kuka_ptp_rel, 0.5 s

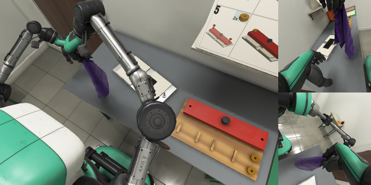R joints 122 -3 -71 62 121 -88 -51, 448 171 309, 13 1 -99, -52 85 -6, 0, tips 16 43 123, 21 55 125, 4 52 125, -12 48 122, -28 51 109. L joints 52 74 -18 97 112 -84 -28, 491 332 159, -14 -20 -97, -64 77 -6, 69, tips 15 -6 125, 21 -90 126, 4 -90 126, -13 -88 121, -27 -88 109. Torso joints 151. Base. Camera 250 -245 783, 33 31 -89, 52 -85 -10

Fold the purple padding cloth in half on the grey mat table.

R: PTP_REL {A1 2.92, A2 0.90, A3 -3.33, A4 0.78, A5 6.47, A6 -5.04, A7 -17.78}
L: PTP_REL {A1 -3.33, A2 0.19, A3 -1.89, A4 5.47, A5 -0.48, A6 10.84, A7 20.64}
L: GRIP(59.2)
L: SET_thumb({thumb_x -0.9, thumb_y 1.2, thumb_z 0.1})
L: SET_index({index_x 0.0, index_y -0.4, index_z 0.0})
L: SET_middle({middle_x 0.0, middle_y 4.5, middle_z -0.2})
L: SET_ring({ring_x 0.0, ring_y -0.1, ring_z 0.0})
L: SET_little({little_x 0.1, little_y -0.3, little_z 0.2})
